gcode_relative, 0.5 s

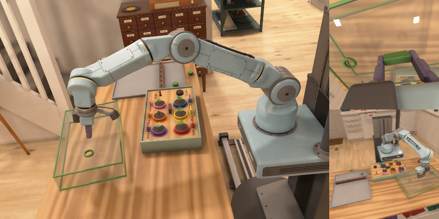R 748 146 160, 17 3 -98, 16 -99 0, 49. Base. Camera 436 912 760, 5 -82 -57, -99 2 -11

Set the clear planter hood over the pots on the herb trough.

G91 G1 X-87.7 Y-65.8 Z28.6 A-0.1 B0.2 C-3.7 S38.3
